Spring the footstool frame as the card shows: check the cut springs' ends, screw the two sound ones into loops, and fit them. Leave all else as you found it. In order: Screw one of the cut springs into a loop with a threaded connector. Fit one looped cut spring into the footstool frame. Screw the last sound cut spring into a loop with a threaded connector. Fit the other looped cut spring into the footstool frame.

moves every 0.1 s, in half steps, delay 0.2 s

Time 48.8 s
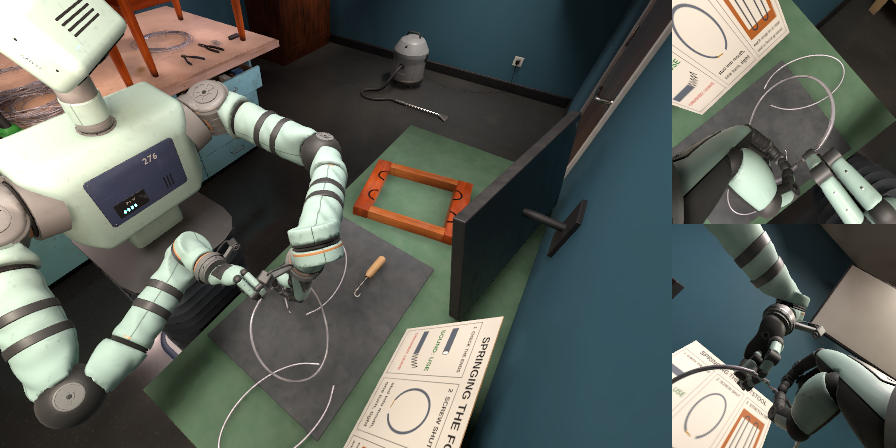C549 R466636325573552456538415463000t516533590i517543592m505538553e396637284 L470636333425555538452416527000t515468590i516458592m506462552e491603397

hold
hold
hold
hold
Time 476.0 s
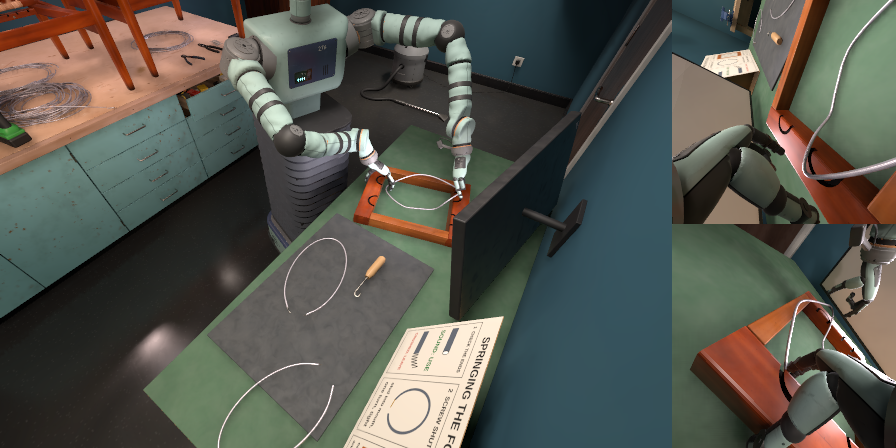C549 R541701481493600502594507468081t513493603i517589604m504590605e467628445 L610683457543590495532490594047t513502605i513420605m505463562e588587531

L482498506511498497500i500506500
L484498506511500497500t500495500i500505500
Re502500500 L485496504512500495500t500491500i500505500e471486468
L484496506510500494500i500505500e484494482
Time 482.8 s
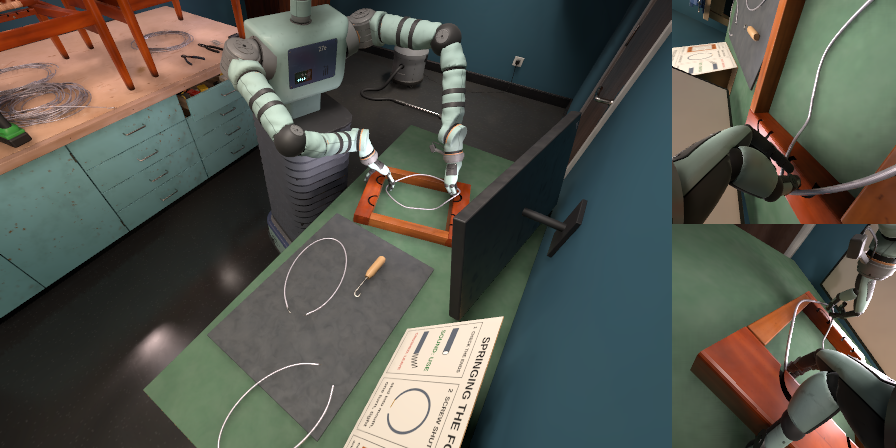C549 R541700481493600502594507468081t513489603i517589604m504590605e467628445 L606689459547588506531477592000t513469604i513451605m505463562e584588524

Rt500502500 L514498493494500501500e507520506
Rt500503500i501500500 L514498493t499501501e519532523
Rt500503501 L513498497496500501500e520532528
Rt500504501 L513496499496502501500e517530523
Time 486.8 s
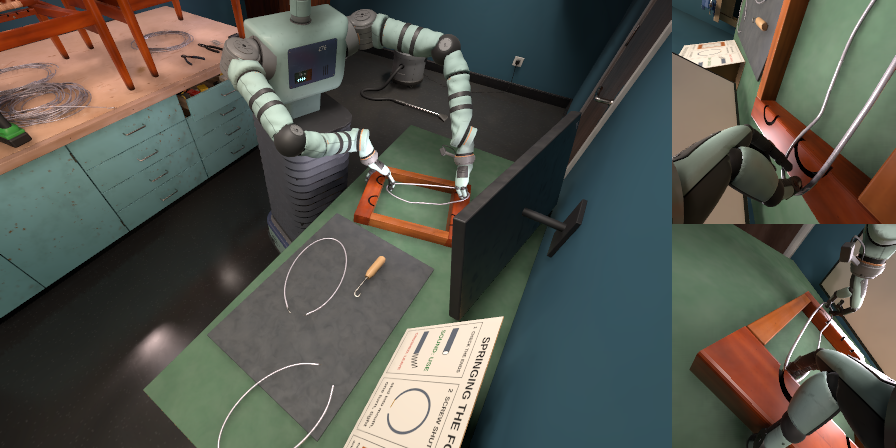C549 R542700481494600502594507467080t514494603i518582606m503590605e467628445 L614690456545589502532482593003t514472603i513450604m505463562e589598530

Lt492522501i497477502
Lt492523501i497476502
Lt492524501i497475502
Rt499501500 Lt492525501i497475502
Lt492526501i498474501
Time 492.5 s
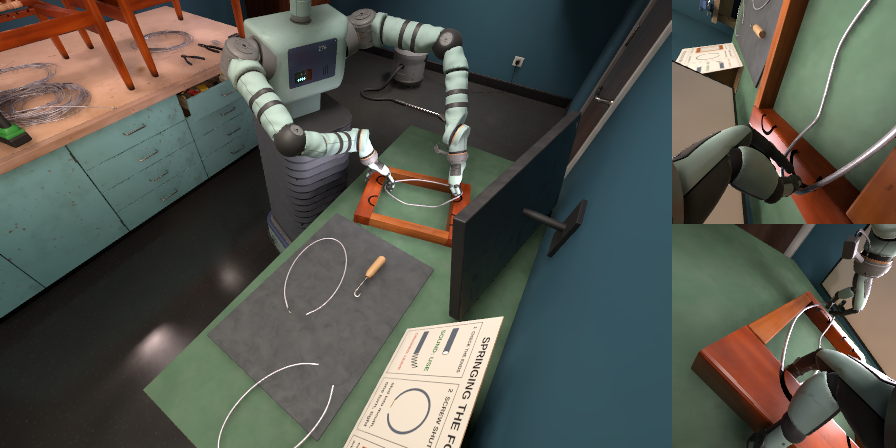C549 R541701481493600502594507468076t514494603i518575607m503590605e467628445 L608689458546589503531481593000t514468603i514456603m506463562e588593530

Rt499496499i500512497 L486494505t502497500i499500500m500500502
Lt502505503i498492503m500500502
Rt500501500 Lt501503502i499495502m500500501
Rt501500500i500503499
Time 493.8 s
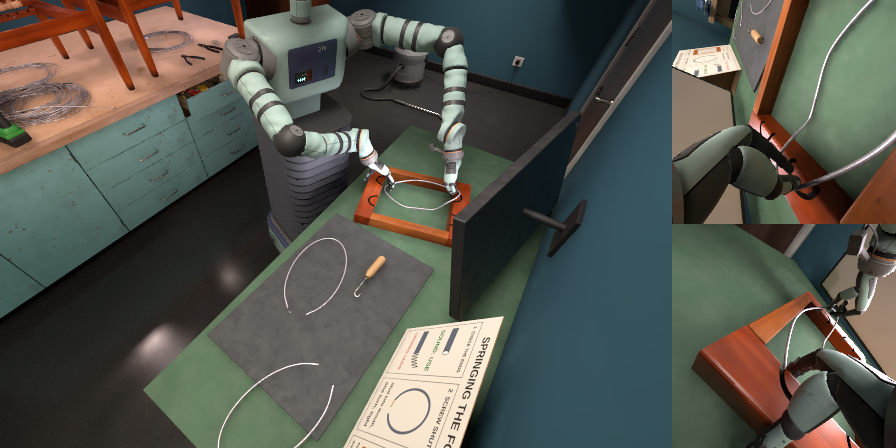C549 R541701481493600502594507468081t512488603i518588605m503590605e467628445 L605687460546589503531480593000t512470605i513452606m506463562e590593533

Rt501504501 L506472499486500505500
hold
L498496500498500500500
hold
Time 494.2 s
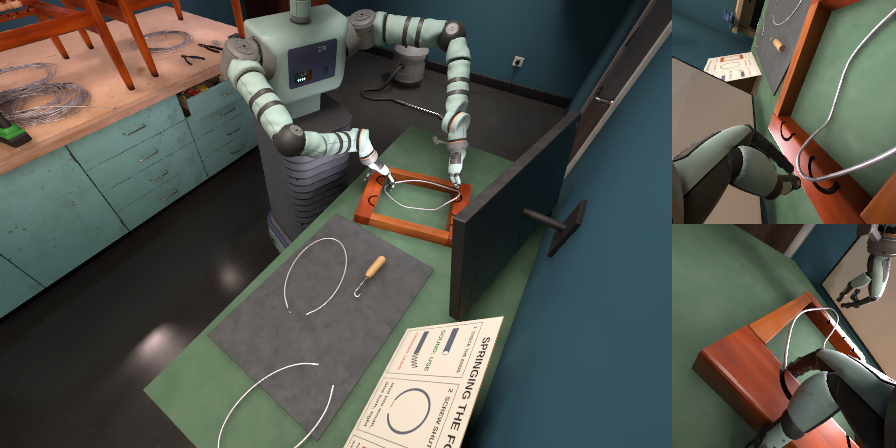C549 R541700481493600502594507468081t513489603i518588605m503590605e467628445 L606680459542590493532492594000t512470605i513452606m506463562e594591540

hold
Rt500501500
hold
Rt499501500
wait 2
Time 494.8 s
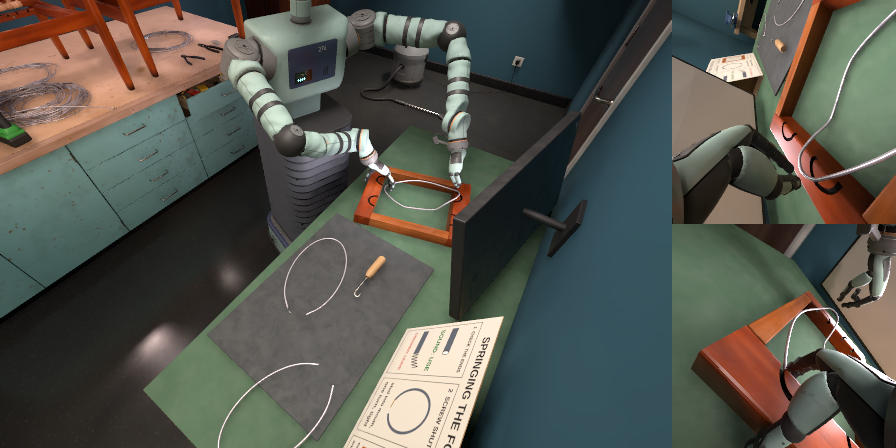C549 R542701481493600502594507468081t513491603i518588605m503590605e467628445 L606680459542590492532493595000t512470605i513452606m506463562e594591541

Rt500501500
Rt500502500
Lt500505501i499494501
Rt500502500 Lt500517502i499481502
Lt500530501i498468500
Rt500502500 Lt501535498i500466497
Rt500501500 Lt501527496
hold
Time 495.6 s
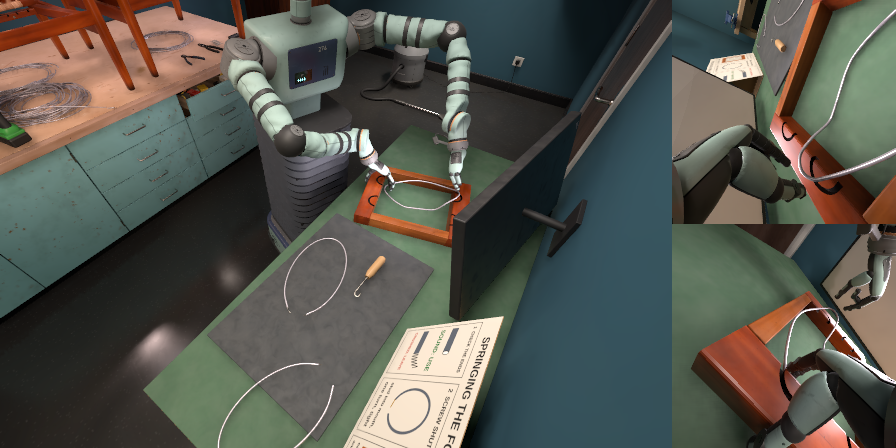C549 R542701481493600502594507468081t513493603i518588605m503590605e467628445 L606680459542590492532493595022t512484607i512434608m506463562e594591541

Lt500506498i501496499
hold
hold
Rt501500500 L498498500t500497501i500501500
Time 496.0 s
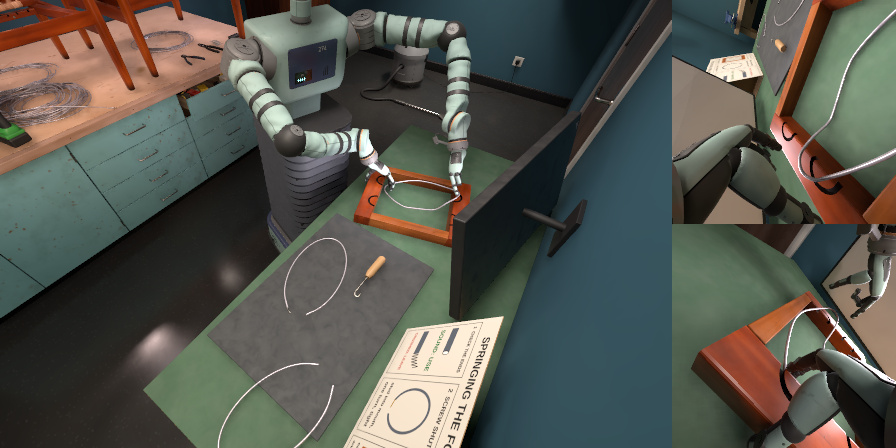C549 R542701481493600502594507468081t513494603i518588605m503590605e467628445 L606680459542590492532493595060t513510603i513411604m506463562e594591541

L500498498498500501500t500496501
L505500497t500488503i500507502
Rt500498501 L507502498496500501500t500495501
Rt499496500 L505500497t500495497i500509497
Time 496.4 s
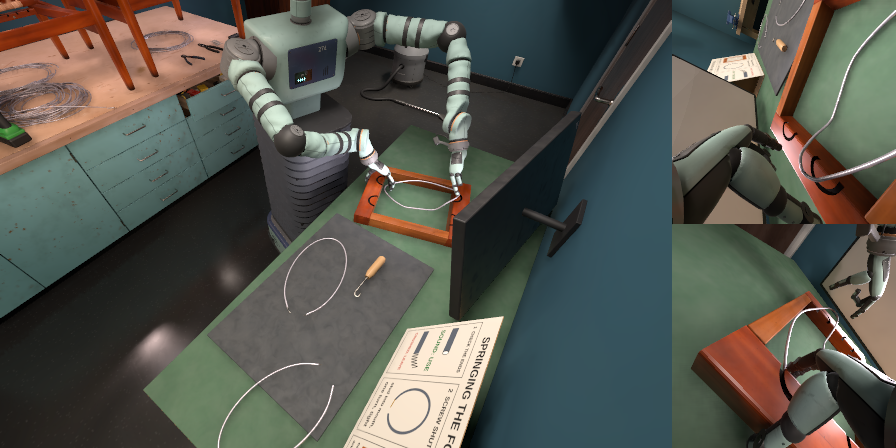C549 R542701481493600502594507468081t514494603i518588605m503590605e467628445 L607680458542591492532494595057t513507604i513412604m506463562e594592541

L504500499496500501500i500505497
Rt499499500 L504500499496502501500t500497494i500505493
L507502498496500501500t500496494i500503494
L505502497496500501500t500493491i500506491
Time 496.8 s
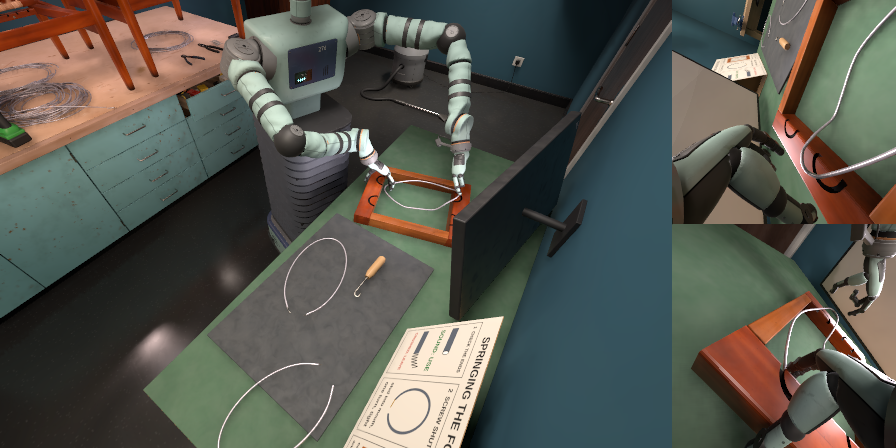C549 R541701481493600502594507468081t513490603i518588605m503590605e467628445 L609681458541591489532497595045t513500602i513422603m506463562e594593541

Rt500501500 L500502498t500490491i500510492
Rt500502500 L500504500498500500500t500488493i500511494
Rt500503500 Lt501489497i501511498
Rt500502500 Lt501490499i501510500
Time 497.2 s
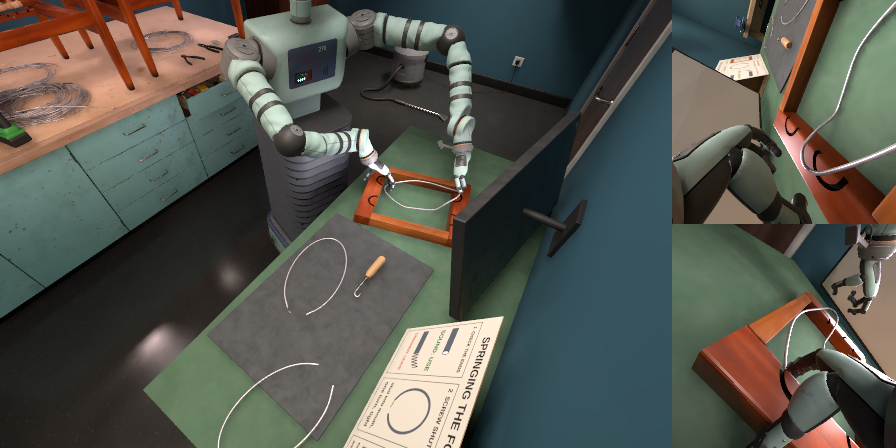C549 R541701481493600502594507468081t513489603i518588605m503590605e467628445 L610682457540591486533500595028t513489592i513434592m506463562e594595540

Rt500500501 Lt501490500i500505500
Li501505500
Lt500500499i501505498
Lt499506500i500502500
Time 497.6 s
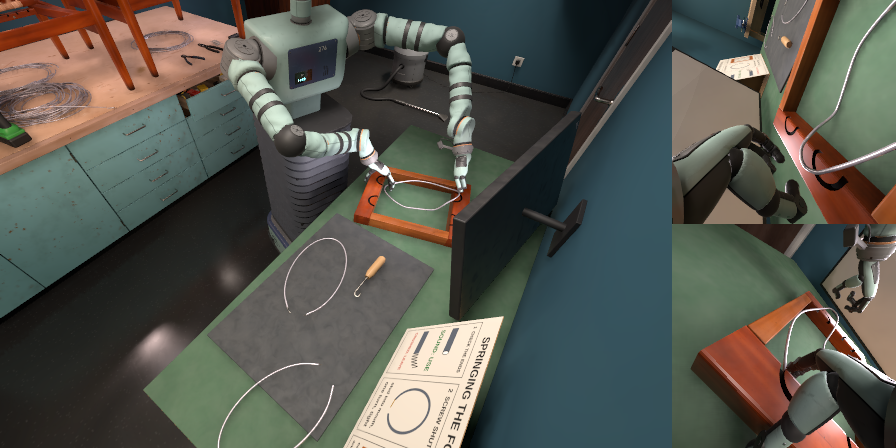C549 R542701481493600502594507468081t513489603i518588605m503590605e467628445 L610683457540591486532500595013t514479591i514442592m506463562e594595541

Lt500501500i500501500
Lt501498500
hold
Rt501502501 Lt500495498i501506498
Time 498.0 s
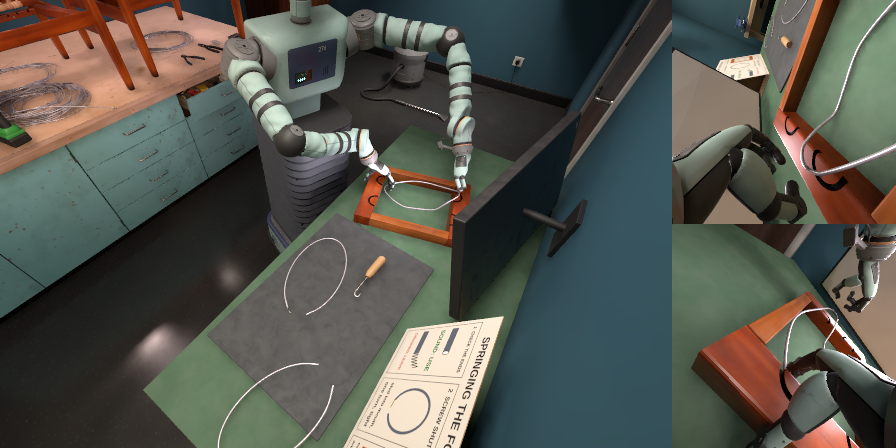C549 R541701481493600502594507468081t512488603i518588604m503590605e467628445 L610683457540591486533500595013t514480591i514445591m506463562e594595541

L490508498498496501500t500498500i500500501
L485520494491490502500t499500500i500499500
Rt500503501 L490522498491490502500t500501501
Rt500504501 L498518501i500499500
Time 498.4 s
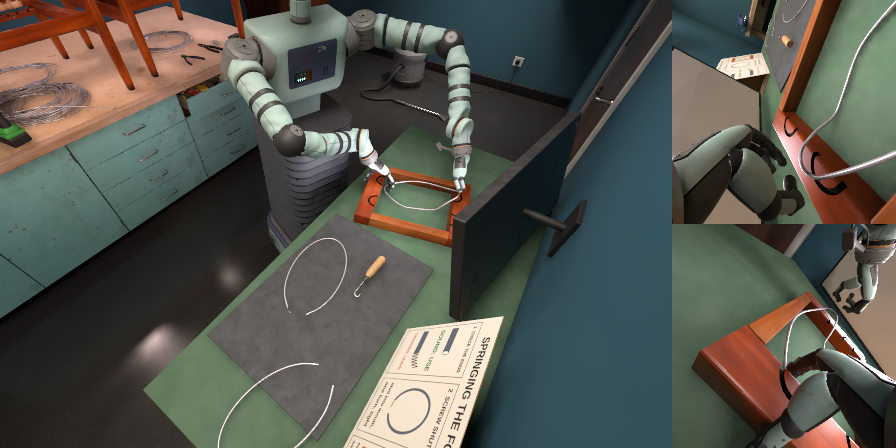C549 R541700481493600502594507468081t513488603i518588604m503590605e467628445 L609684456540591486530502595008t514475590i515447591m506463562e594598541

L498514501
L498508500
L502508500
L505510503502500499500
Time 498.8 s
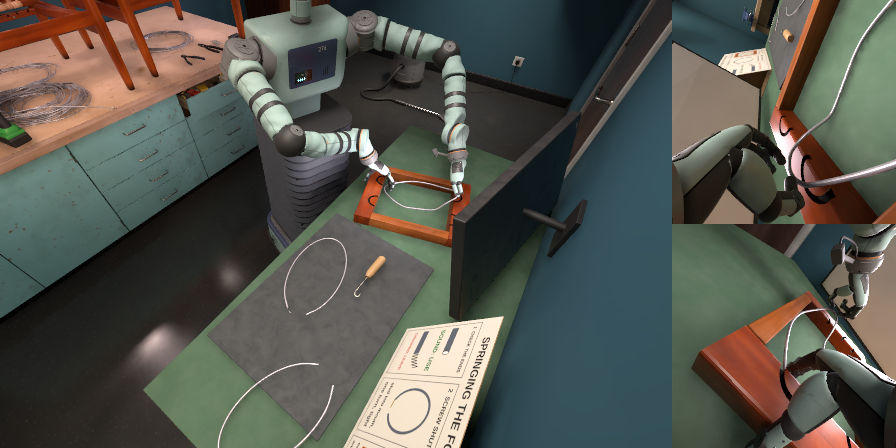C549 R541701481493600502594507468081t513490603i518588604m503590605e467628445 L609689456539591484527505596009t514476591i515445591m506463562e595607545

L507510504504500499500
L509510504504500499500
L507508504505500497500
L505504503
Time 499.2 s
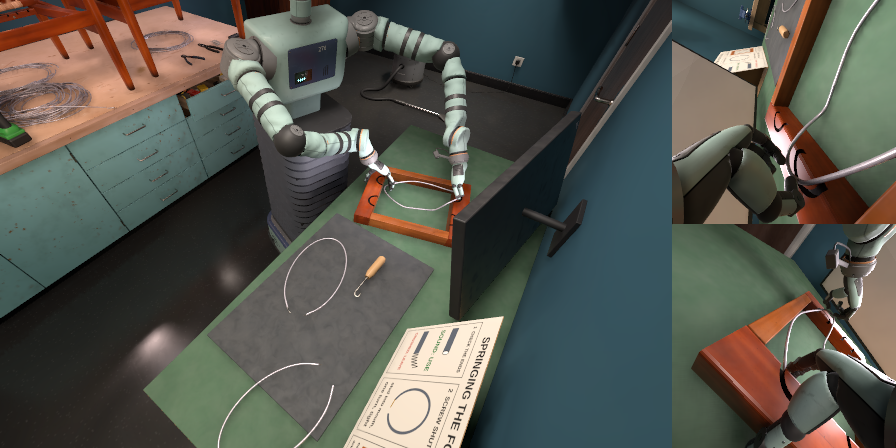C549 R541701481493600502594507468081t513490603i518588604m503590605e467628445 L611692456540591486527503596009t514476591i515445592m506463562e594607543

Rt500502500 L503502503502500499500
L501502502
Rt501502500
Rt501502500
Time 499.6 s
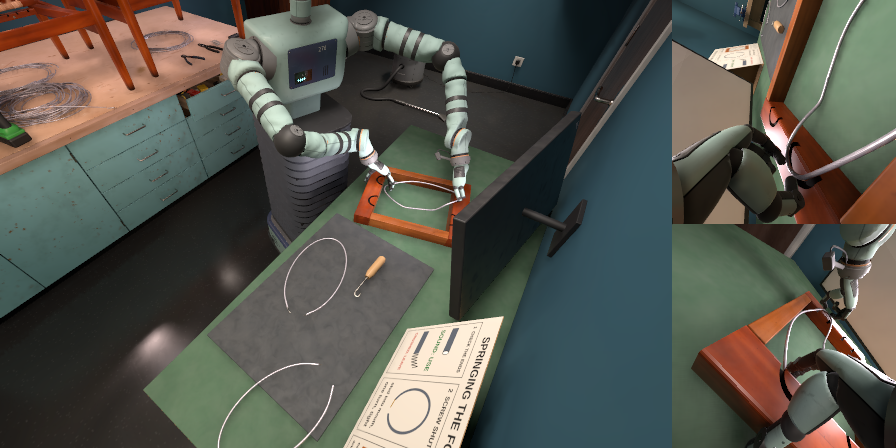C549 R541701481493600502594507468081t513491603i518588604m503590605e467628445 L613693457541591488527500596009t514476591i515445592m506463562e593606540

hold
Rt500502500
Li499500500
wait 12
Li499500501
L496496501
Rt499500500 L492490500498500500500
L485482501496500501500
L484474500493500502500
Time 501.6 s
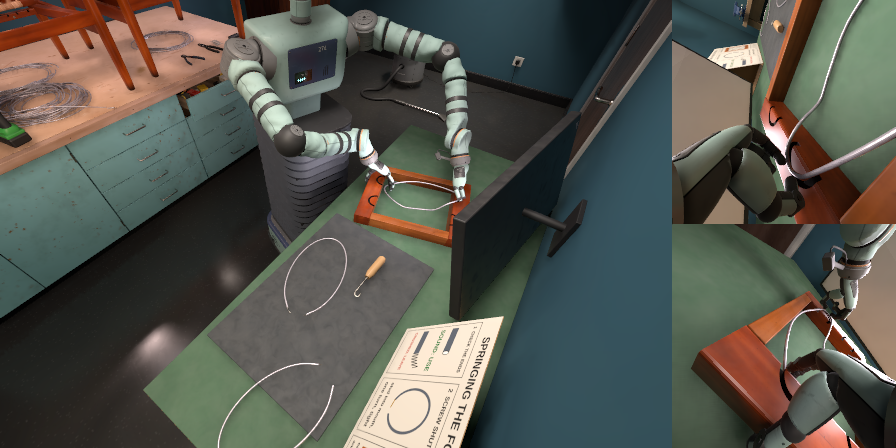C549 R541701481493600502594507468081t513494603i518588604m503590605e467628445 L612693457541591488527500596010t514477591i514445592m506463562e593606540

L481470502493500502500i500500499
L481470502496500501500
L483472502
L489482502
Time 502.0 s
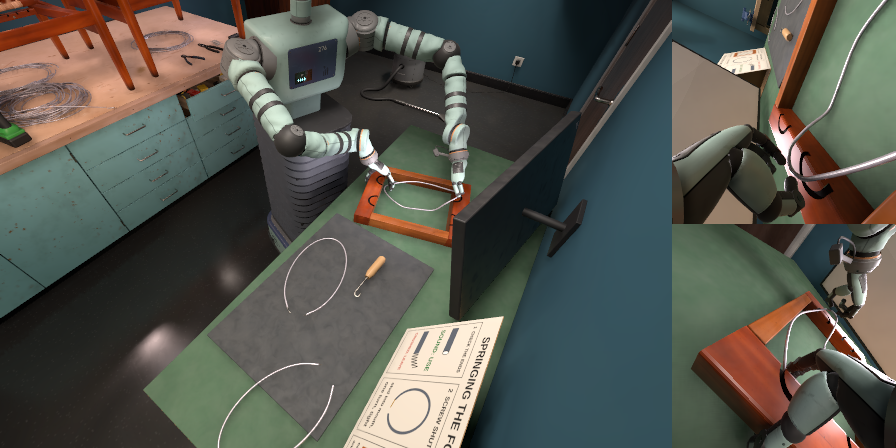C549 R542701481493600502594507468081t513494603i518588604m503590605e467628445 L609687456540590484527505596010t514477591i514445592m506463562e595606545

Rt500498501
Rt500497500
Rt500497500
Rt500499500 L496496501
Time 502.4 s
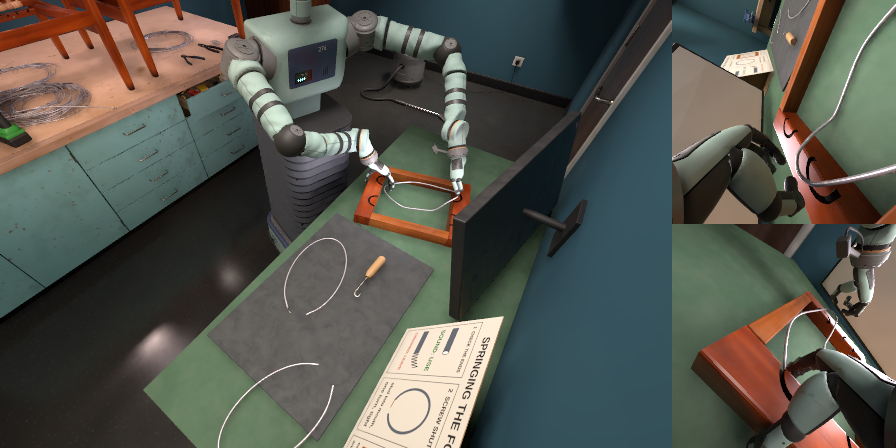C549 R541701481493600502594507468081t513491603i518588604m503590605e467628445 L608686456539591484527505596010t514477591i514445592m506463562e595605546

hold
hold
Rt501502500 L498508500498500500500
L500518500496500501500
Rt501502501 L502520500500500500500
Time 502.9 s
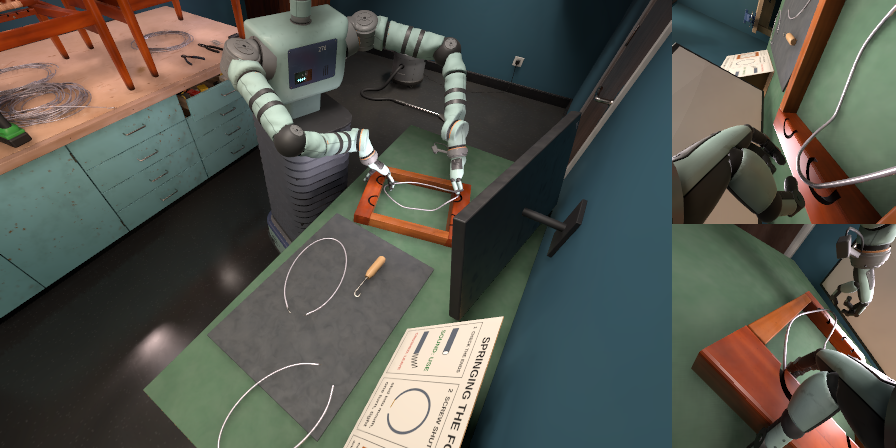C549 R541700481493600502594507468081t512487602i518588604m503590605e467628445 L608686456539590484527505596010t514477591i514445592m506463562e595605546

L504514501502500499500
L502512500504500499500
Rt500502501 L503512503504500499500
Rt500503501 L506510501504500499500
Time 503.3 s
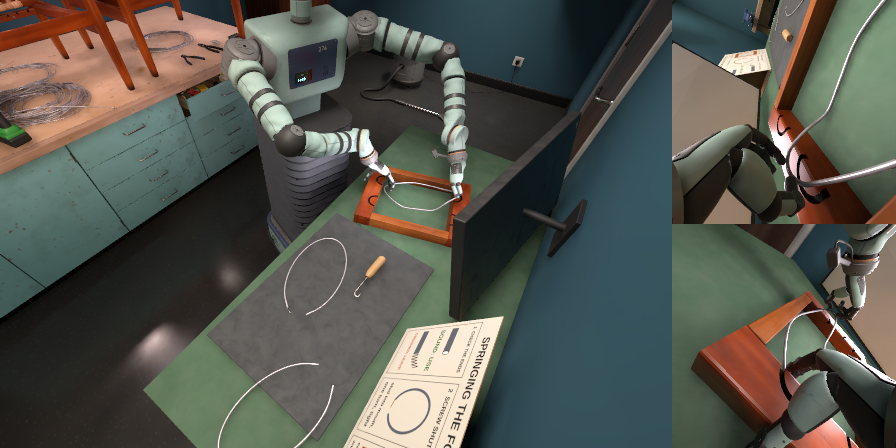C549 R541701481493600502594507468081t513488603i518588604m503590605e467628445 L609691456539591484527505596010t514477591i514445592m506463562e595609545

L506510501505500497500
L503506503505500497500
Rt500503501 L501502502
Rt500503501 L500500502502500499500
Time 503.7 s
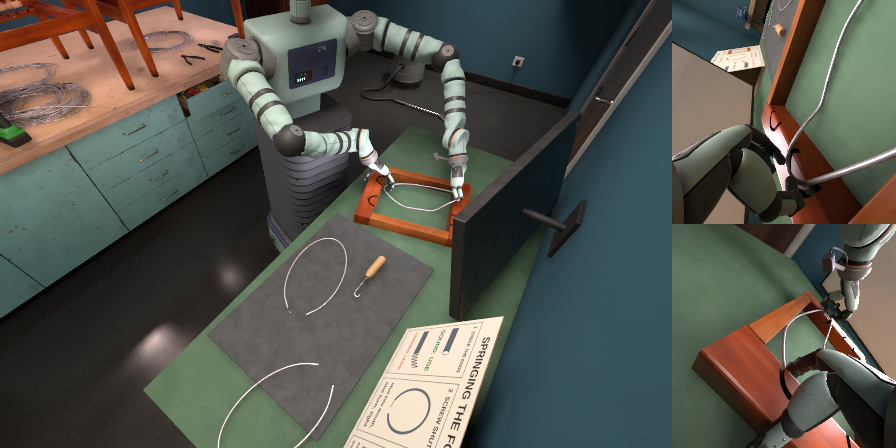C549 R541701481493600502594507468081t513488603i518588604m503590605e467628445 L611694456540591487527501596009t514476591i514445592m506463562e593608542

L501500502
Rt500504501 L501498502
L501498502
L503498503
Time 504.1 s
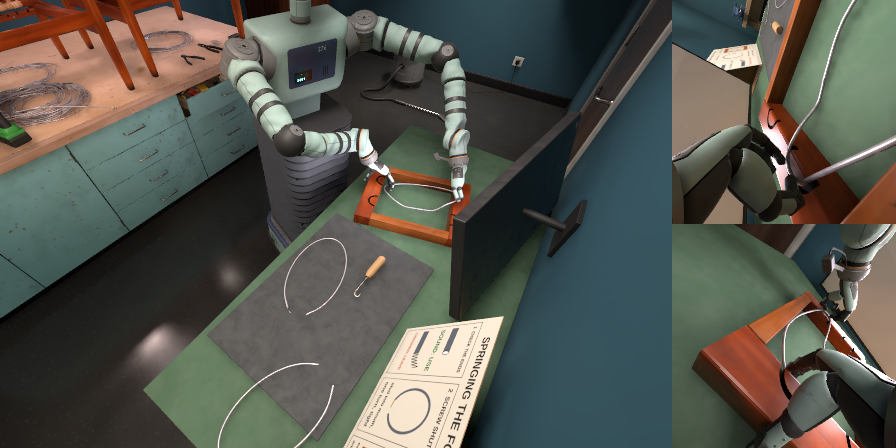C549 R541700481493600502594507468081t513489603i518588604m503590605e467628445 L611694457541591488528500596009t515476590i514445592m506463562e593607540

L501498502
L501498502
hold
hold
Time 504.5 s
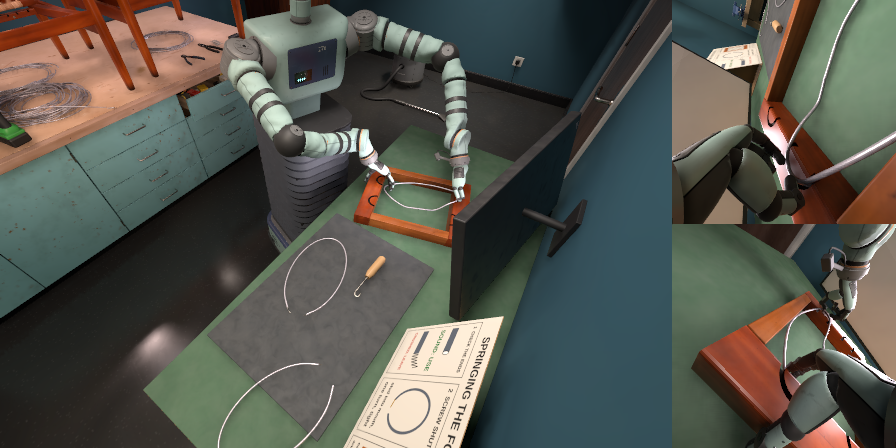C549 R541701481493600502594507468081t513490603i518589604m503590605e467628445 L612694457541591489527500596009t515476590i514445591m506463562e593607540

Lt499501500
hold
Rt501502500
Ri501501500
Rt501502500 L498498501
Rt500502500
hold
Rt500502500
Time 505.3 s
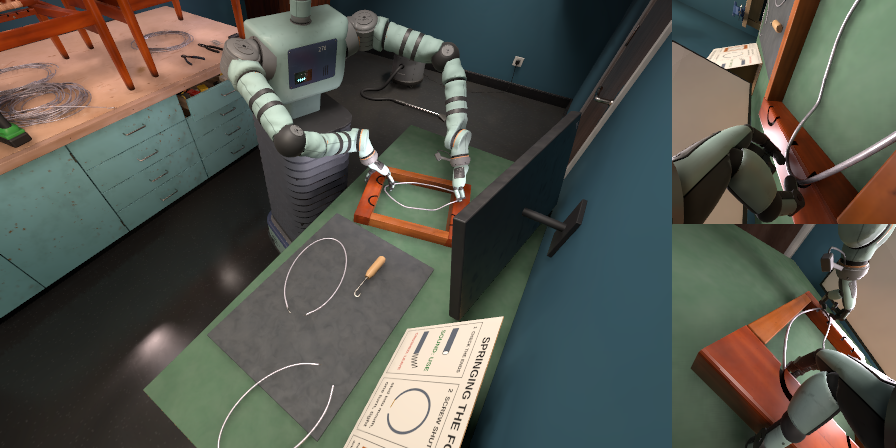C549 R541701481493600502594507468081t513493603i518589604m503590605e467628445 L613694457541591488528500596009t514476590i515445591m506463562e593607539

Ri499500500
hold
Li500501501
Lt500500501
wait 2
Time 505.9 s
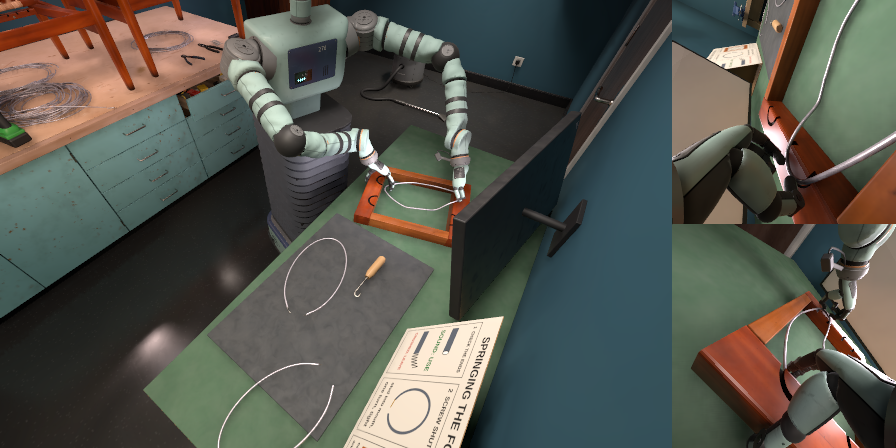C549 R541701481493600502594507468081t514494603i517590604m503590605e467628445 L613694457541591488528500596009t514476590i514445592m506463562e593607539

hold
hold
hold
Li500500499
hold
Lt500500499
hold
hold
hold
hold
hold
hold
Rt499501500 Li500500501
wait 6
Rt501500500
hold
hold
hold
hold
Li500500499
Rt500498501
Rt499496500
hold
Rt500498499 L498498501
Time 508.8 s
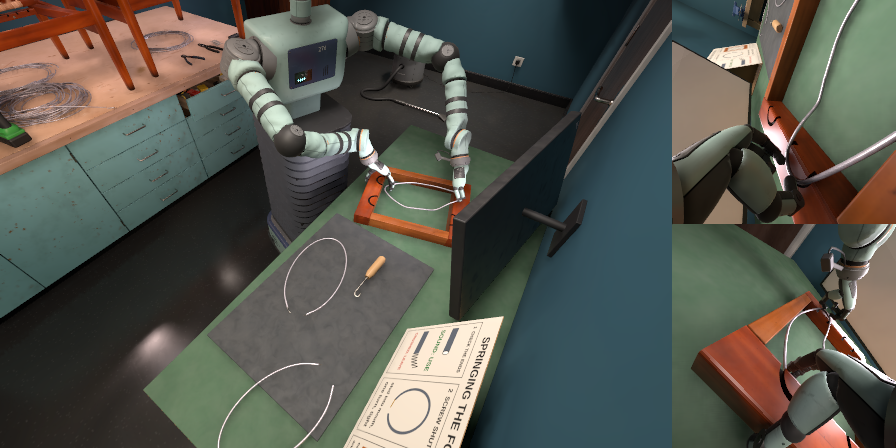C549 R541701481493600502594507468081t513491603i517590604m503590605e467628445 L613694457541591489528500596009t514476590i515445591m506463562e593607539

L498500501i500500501
Rt500499500 L495500503t500500501
hold
L498502501
hold
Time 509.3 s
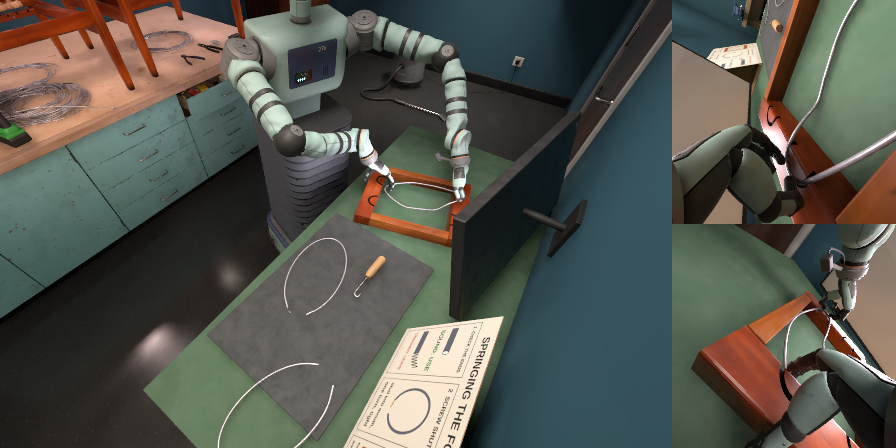C549 R541701481493600502594507468081t513489603i517590604m503590605e467628445 L613694457541591488528500596009t514476590i515445591m506463562e593607539

L498504501t501501501i500501500
Rt500501500
Ri501499500
L498506501500500500500
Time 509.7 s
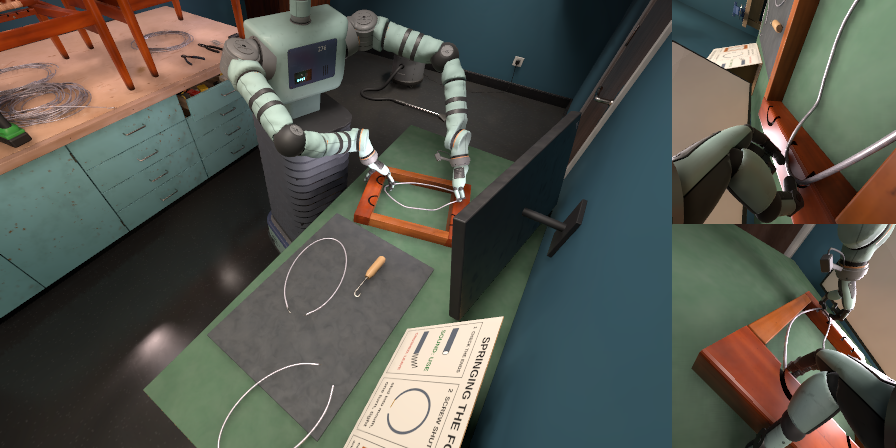C549 R541701481493600502594507468081t513489603i517590604m503590605e467628445 L613694457541591488527500596009t514476590i514445591m506463562e593607539

Lt502500501
hold
Li500500501
Lt502500502
hold
Lt503500502
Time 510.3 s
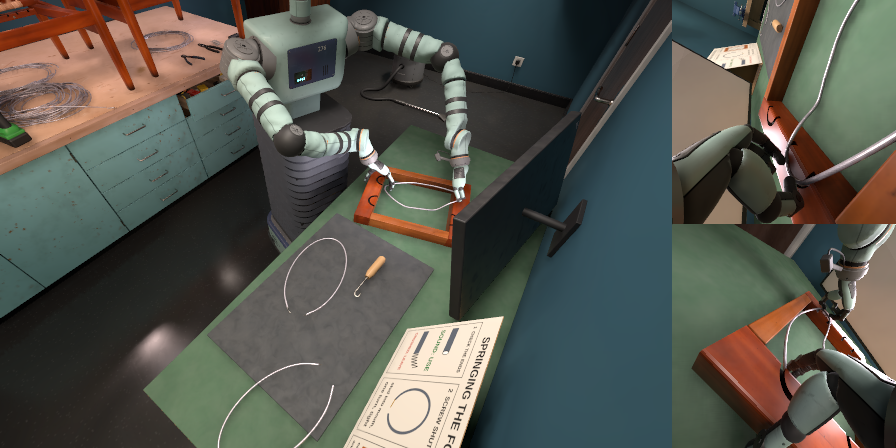C549 R541701482493600502594507468081t513490603i518589604m503590605e467628445 L613694457541591488527500596009t514476590i514445592m506463562e592607539

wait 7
Lt504500501
hold
hold
hold
Lt504500502
hold
hold
L499506504
hold
L499506504
L501506504i500500499
Lt505501501i500501499
Lt504502501
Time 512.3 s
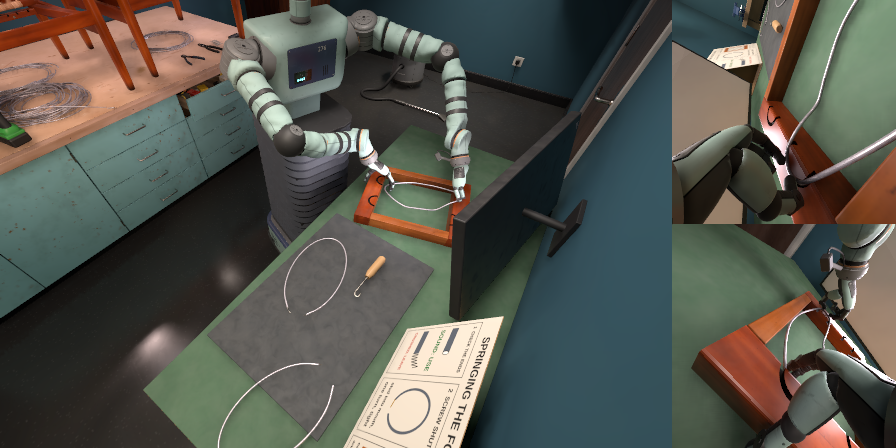C549 R541701481493600502594507468081t513490603i518589604m503590605e467628445 L613694457541591488528500596009t514475591i514445592m506463562e593607539

hold
Lt504503502
hold
hold
Lt504503502
Lt503504502
Li500501501
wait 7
Lt502504502
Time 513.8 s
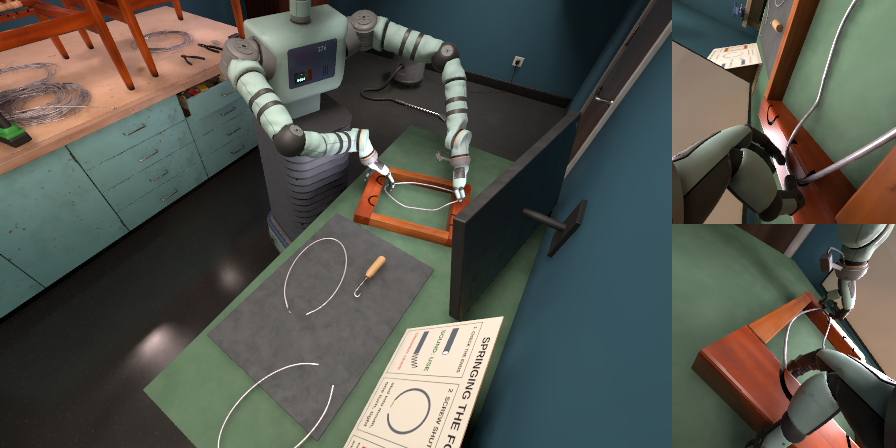C549 R541701481493600502594507468081t513490603i518589604m503590605e467628445 L613694457541591488528500596009t515476590i515446592m506463562e593607539

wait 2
Li499499500
L501504504t502503501
hold
L501504502
Lt500501501i500502500
L501504502t500497500i501505498m500500498
Lt500493498i502508496m500500497
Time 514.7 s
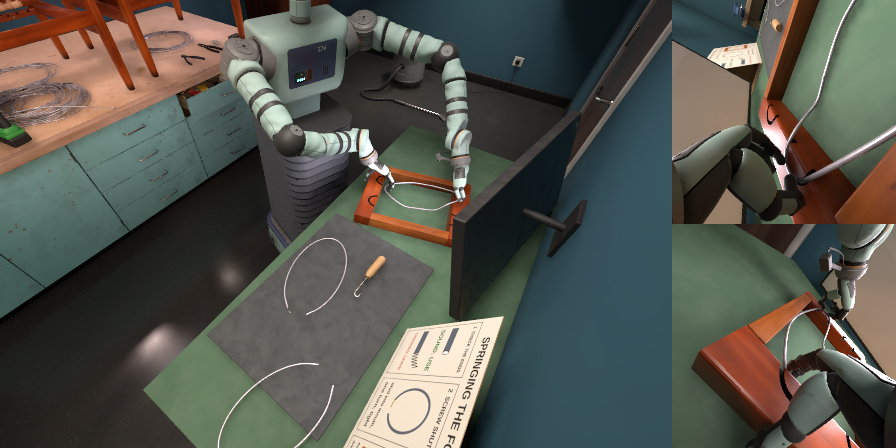C549 R541701481493600502594507468081t513490603i518589604m503590605e467628445 L613695457541591488528500596009t515476589i515445591m506463562e592607539

Li502508497
Ri499500500 Lt500495499i501507497m500500497
Lt499496500i500506498m500500497
Lt499498500i500505499
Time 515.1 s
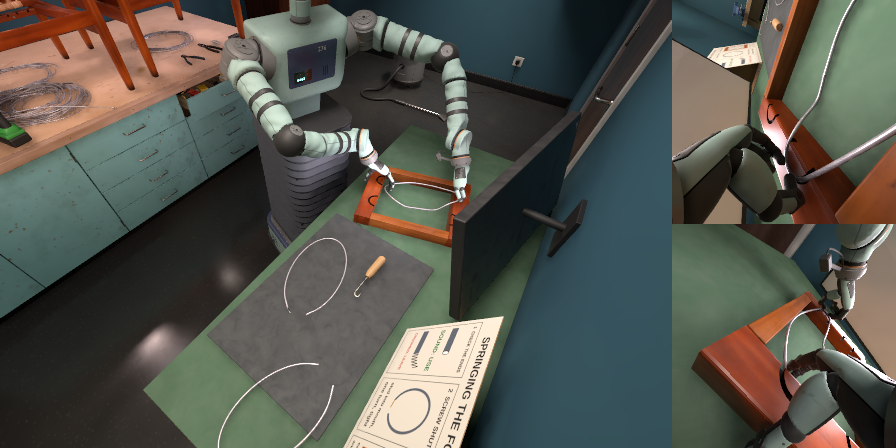C549 R541700481493600502594507468081t513490603i518589604m503590605e467628445 L614695457541591488527500596007t515475589i515446591m506463560e592607538

Lt500499500i501503499m500500497
hold
Lt500500501i500502500m500500499
Ri501499500 Lm500500502
Ri501498500 Lt499501501i500502500
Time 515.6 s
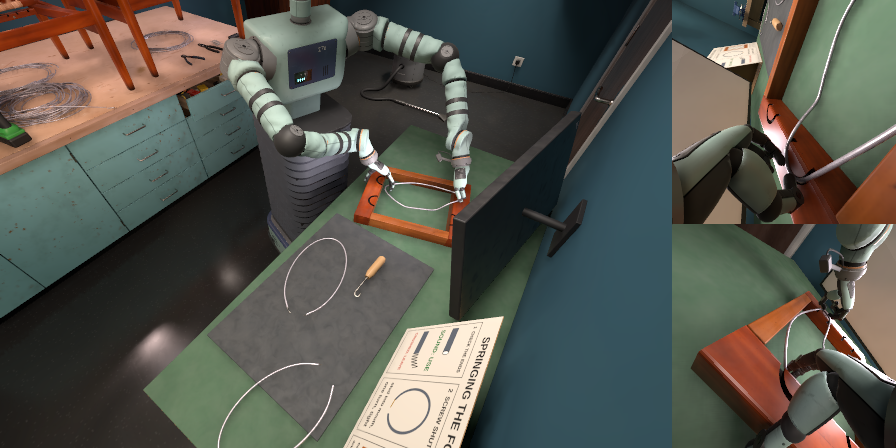C549 R541701481493600502594507468081t513490603i517590604m503590605e467628445 L614695457541591488527500596007t515474589i515447591m506463555e592607538

Ri501497500 Lm500500503
Ri500496501 Li500501500
Ri500495501 Lm500500502
Ri500494502
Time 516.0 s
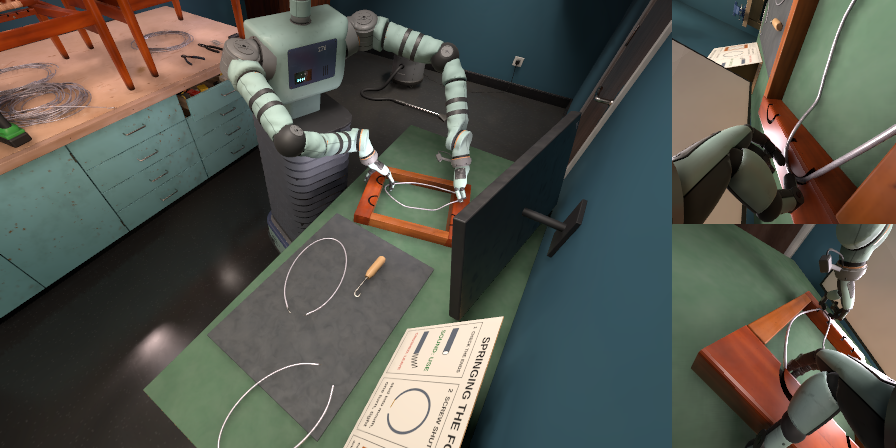C549 R541701481493600502594507468081t513490603i518587604m503590605e467628445 L614695457541591488528500596006t515474590i515447591m506463558e592607538

Ri499494502 Lm500500502
Ri499494502
Ri499494501
Ri500494501
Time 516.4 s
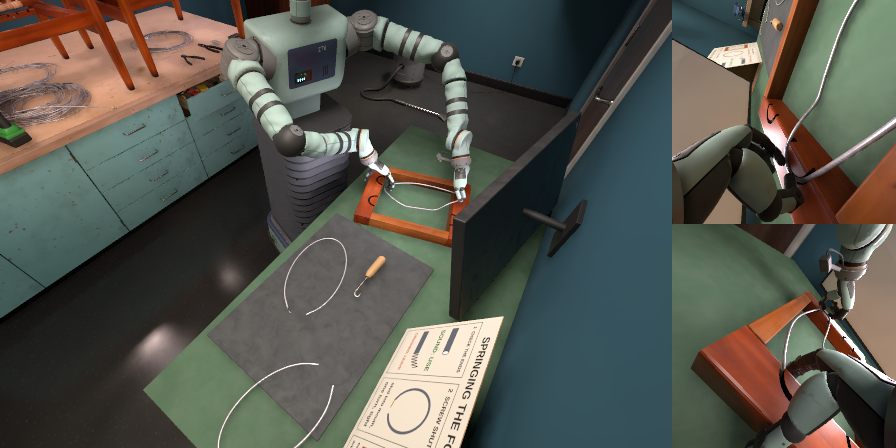C549 R541701481493600502594507468081t513490603i518582605m503590605e467628445 L614695457541591488527500596006t515474590i515447591m506463560e592607538

hold
L497502505
L497504505
hold
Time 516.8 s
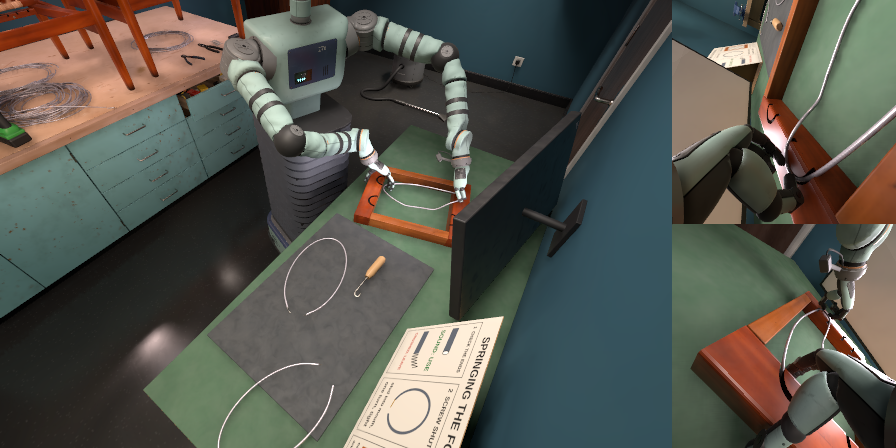C549 R542701481493600502594507468081t513490603i517578606m503590605e467628445 L614695457541591488528500596006t515474590i515447591m506463560e592607538

hold
hold
Ri500498500
hold
Ri500499500
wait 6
Ri500498500
Ri500497501
hold
hold
hold
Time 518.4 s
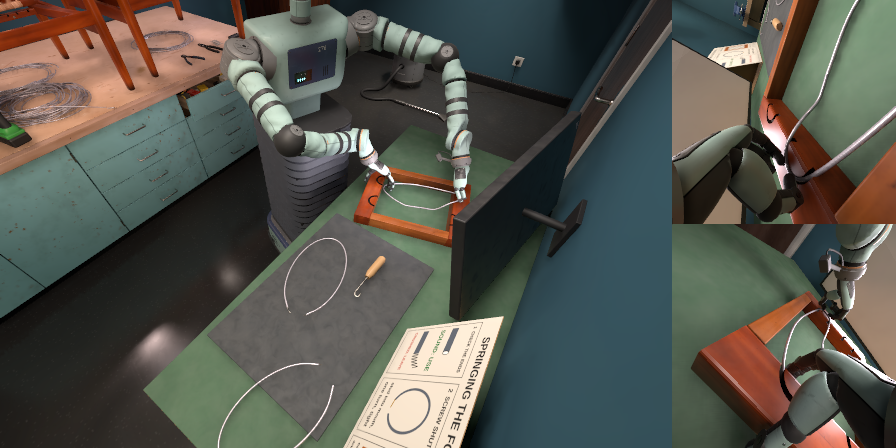C549 R541701481493600502594507468081t513490603i517579606m503590605e467628445 L614695457541591488527500596006t515474590i515446591m506463560e592607539

Ri500498500
Ri500499500
R498496501500500498500m501499500
R496492501499500496500
R496490501496500491500
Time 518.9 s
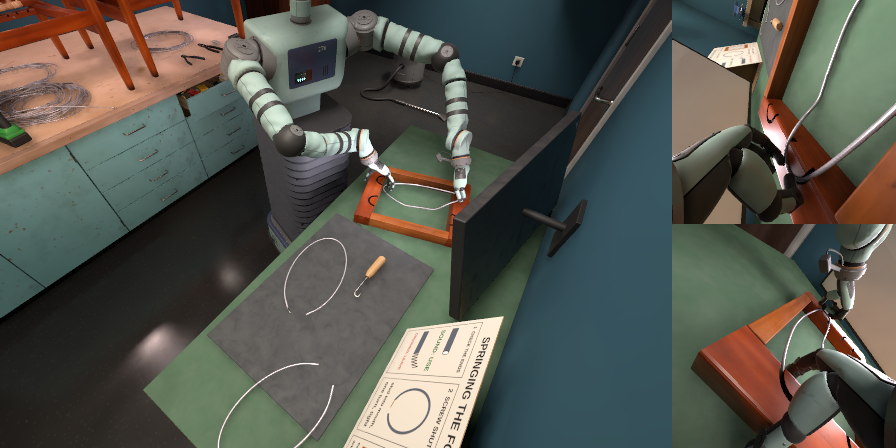C549 R542700481494600502594507468081t513490603i517578606m503590605e467628445 L614695457541591488527500596006t515474590i515446591m506463560e592607539

R495490503496500491500
R493490502498500491500t500501501m500499500
R493492502498500491500i501498500
R495492503496500491500t500502501
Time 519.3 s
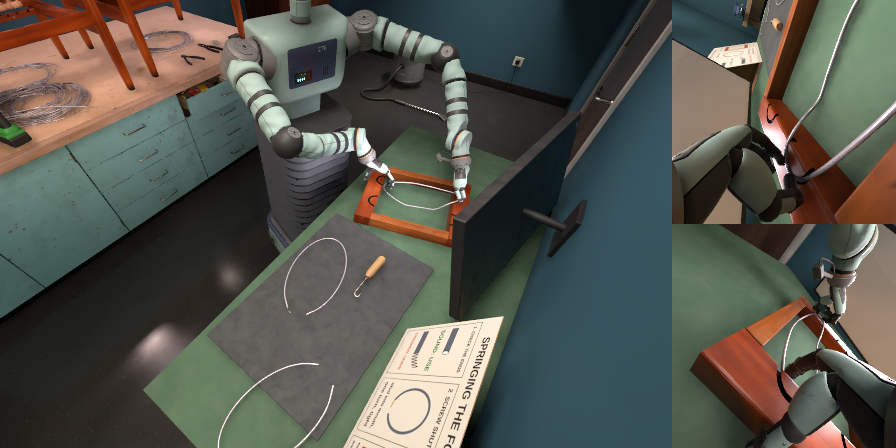C549 R541699482500600500595500467081t513490603i517579606m504589605e465629444 L614695457541591488527500596006t515474590i515446591m506463560e592607539

R495490503496500491500i500497501
R493490502497500489500i500496501m500498500
R493492502497500489500
R493492502497500489500t500501500i500495501m500498500
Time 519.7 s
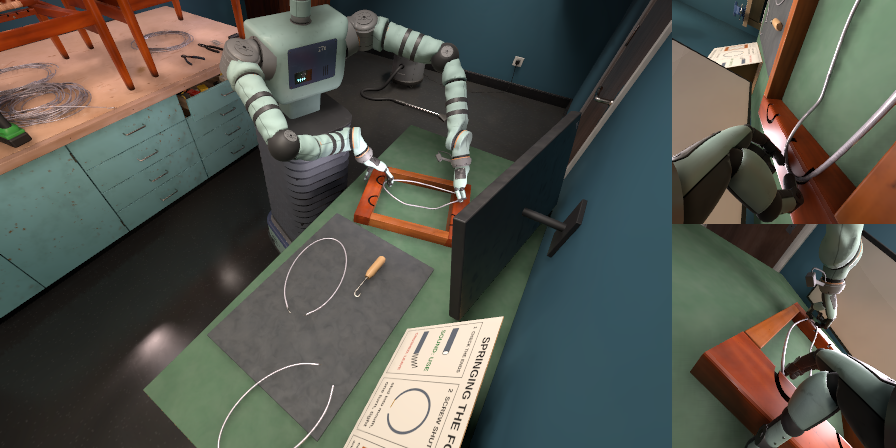C549 R541697482507600498594493467080t513491604i518579606m504588605e463631444 L614695457541591488527500596006t515474590i515446591m506463560e592607539

R494490501495500488500i500496501
R493492502497498489500t500502500m500498500
R493492502496498491500i500496501
R493492502496500491500t500502500i499500500m500498500
